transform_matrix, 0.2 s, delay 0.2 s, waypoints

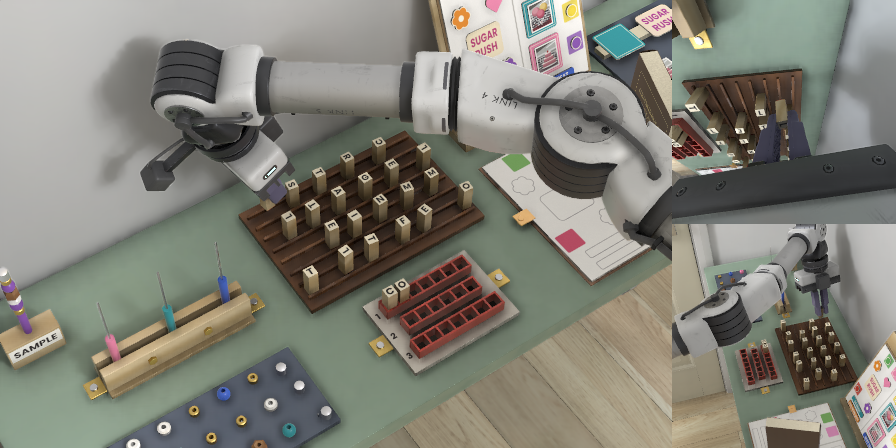R 892 113 821, -1 -34 -94, 100 -2 0, 11. Camera 247 573 1769, 46 -40 -79, -67 -74 -2
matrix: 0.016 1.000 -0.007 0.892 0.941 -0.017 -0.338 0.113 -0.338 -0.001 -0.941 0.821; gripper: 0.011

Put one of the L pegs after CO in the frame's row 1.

matrix: 0.119 0.992 -0.047 0.757 0.934 -0.128 -0.335 0.078 -0.338 -0.004 -0.941 0.841; gripper: 0.007
